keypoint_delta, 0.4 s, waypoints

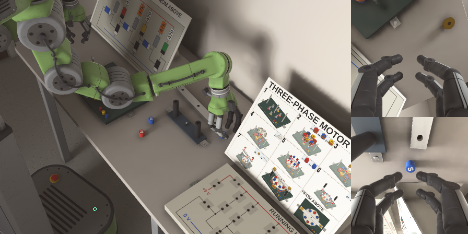R 175 1172 962, 19 96 -23, 76 1 65, 24, tips 19 -20 146, 18 20 147, -18 20 147, -18 -20 147. L -367 1115 1370, 1 100 0, -100 1 -4, 24, tips 18 20 147, 18 -20 146, -18 -20 146, -18 20 146. Base. Camera 2005, 0 75 66, 100 0 0

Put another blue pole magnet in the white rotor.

R502512503498499496505499502t500498500i500502500m500501500r500498500 L500500500505500500496500500t500501499i500500500m500500500r500500500 B500500500
